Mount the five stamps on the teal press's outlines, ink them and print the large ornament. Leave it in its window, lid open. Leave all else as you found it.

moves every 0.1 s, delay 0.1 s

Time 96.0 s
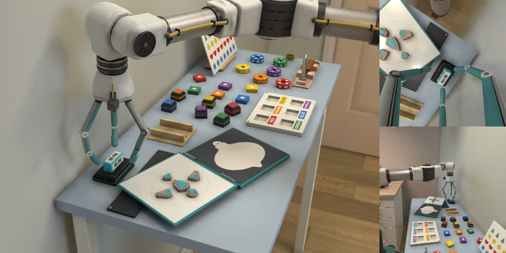C530 R460647474496600505408494538073t500456699i537521699m463521699e545580513

R542493453506495489500e495494470
R541495454506495488500e496498467
R538495457505495489500e495497466
R531495464504496491500e497494470
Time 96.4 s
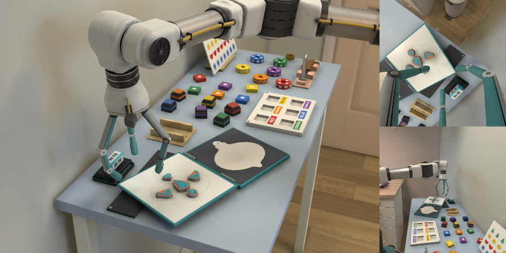C530 R474645459508599512405503532079t500454699i540523699m460522699e544578504

R523496474503498493500e500488476
R514497485502499496500
hold
hold
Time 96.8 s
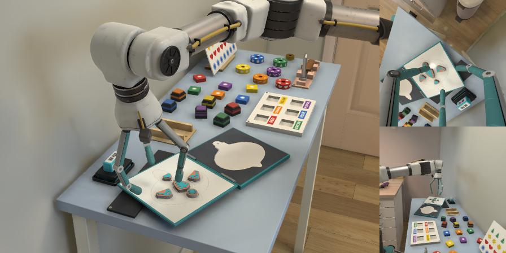C530 R483644450516597517405510529079t500454699i540523699m460522699e543575496

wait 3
R501499500
hold
hold
R501499502
R501499505 B498501502
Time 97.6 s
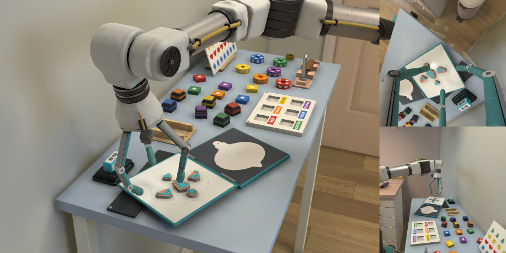C530 R483644449516597517405511529079t500454699i540523699m460522699e543574495

R499499510500501500500 B496503505
R498499515500502500500 B494505507
R496499520 B493507509
R495500525500503500500 B491507511
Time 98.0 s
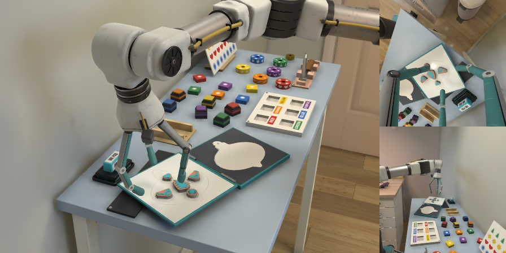C530 R483643449516597517405511528079t500454699i540523699m460522699e543574495

R494499528500503500500 B490508512
R494499532500504500500 B489509513
R493499535e502499520 B488509513
R493499535501503500500 B487509514
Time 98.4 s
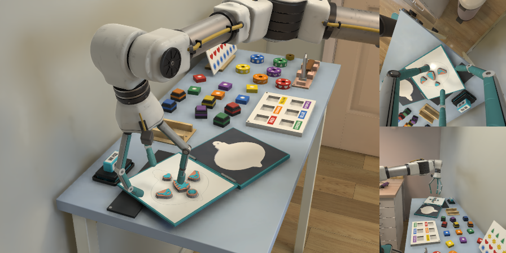C530 R483644448516597517405511528079t500454699i540523699m460522699e544575493

R494498535501504500500 B488509514
R494499534500504500500 B489508513
R494500532500503500500 B490508512
R495500529500503500500 B491507511
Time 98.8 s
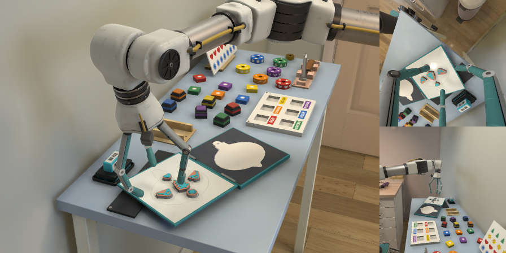C530 R483644448517597517405511528079t500454699i540523699m460522699e546574491

R496499525 B492506509
R496499519500502500500 B494505507
R497499515 B496503504
B498501502
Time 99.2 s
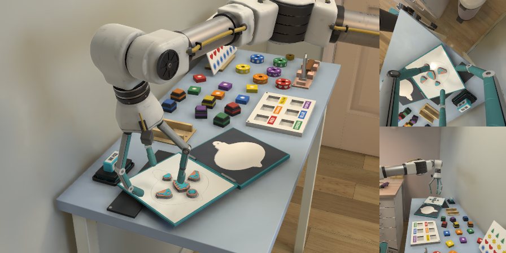C530 R483644449517597517405511528079t500454699i540523699m460522699e547575490

R500499504
hold
hold
hold
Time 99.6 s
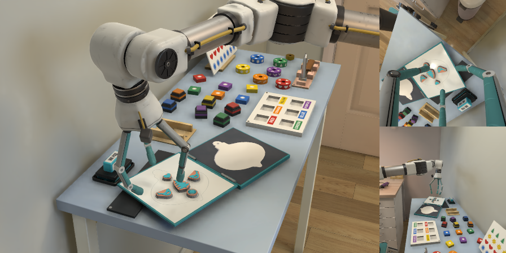C530 R483644450517597517405512528079t500454699i540523699m460522699e547575490

hold
R502500499502500498500
R503501499504500496500e499498483
R504504497506500494500e497497471
R504506496508501493500e496501462
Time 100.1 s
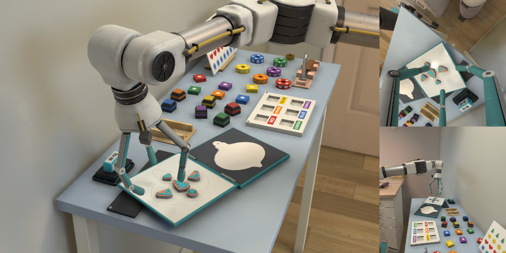C530 R483644450519596519405513529079t500454699i540523699m460522699e547575489

R502510494507501493500e497508460
R499514493505500495500
R498514494
R498510495
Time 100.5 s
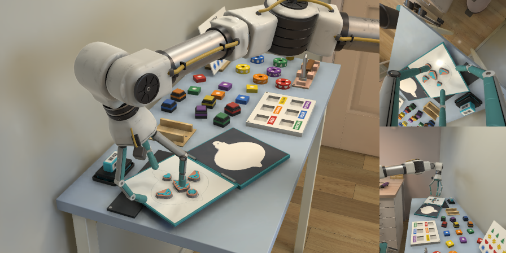C530 R484648449527593525406518530079t500454699i540523699m460523699e546576477

R499505497
hold
hold
hold
